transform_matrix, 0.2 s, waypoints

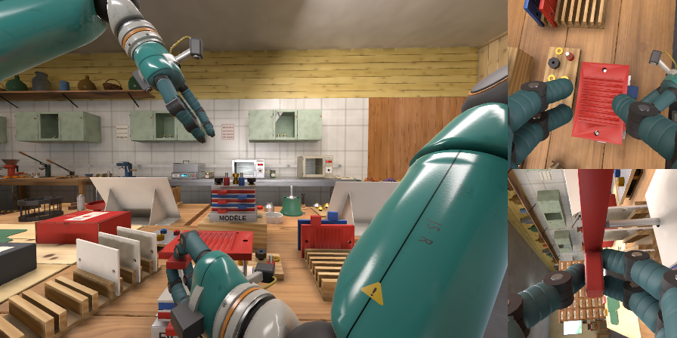R 459 121 142, 71 70 -6, -4 -4 -100, 5, tips 0 -11 143, 12 12 145, -12 12 145. L 505 102 352, 20 -51 -84, -98 -7 -19, 30, tips 0 24 146, 12 -23 147, -12 -23 147. Base. Head 1 1. Camera 198 1 293, 100 1 -3, 1 -100 0
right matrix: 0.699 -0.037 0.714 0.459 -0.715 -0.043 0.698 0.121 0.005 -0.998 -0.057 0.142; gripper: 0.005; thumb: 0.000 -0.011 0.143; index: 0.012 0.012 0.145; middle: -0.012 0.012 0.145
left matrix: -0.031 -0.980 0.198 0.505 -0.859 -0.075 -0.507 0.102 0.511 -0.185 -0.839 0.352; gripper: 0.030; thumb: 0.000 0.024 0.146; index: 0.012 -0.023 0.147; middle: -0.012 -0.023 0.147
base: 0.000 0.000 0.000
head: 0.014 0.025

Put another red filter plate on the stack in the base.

right matrix: 0.697 -0.043 0.716 0.459 -0.717 -0.043 0.696 0.121 0.001 -0.998 -0.061 0.142; gripper: 0.000; thumb: 0.000 0.017 0.126; index: 0.012 -0.015 0.130; middle: -0.012 -0.013 0.132
left matrix: -0.031 -0.980 0.198 0.505 -0.859 -0.075 -0.507 0.102 0.511 -0.186 -0.839 0.352
